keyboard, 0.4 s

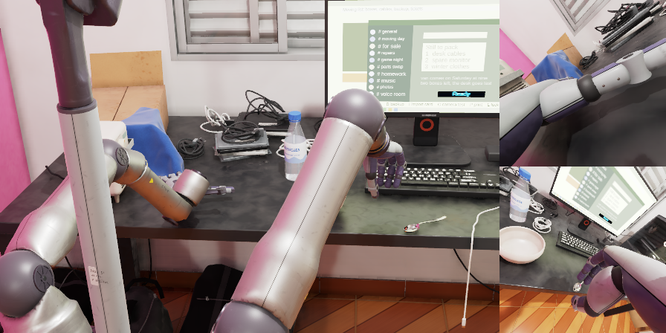R 261 769 1464, 4 100 6, 53 -7 84, 32, tips 17 27 137, 25 76 138, 5 76 138, -14 77 133. L -229 966 1751, -12 93 34, 32 36 -88, 106, tips 135 -3 36, 34 -160 104, 5 -161 119, -22 -160 106. Camera 1675, -2 43 90, 100 5 0

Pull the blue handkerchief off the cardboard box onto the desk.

R> x1 L> d24 r1 s50 k1 e3
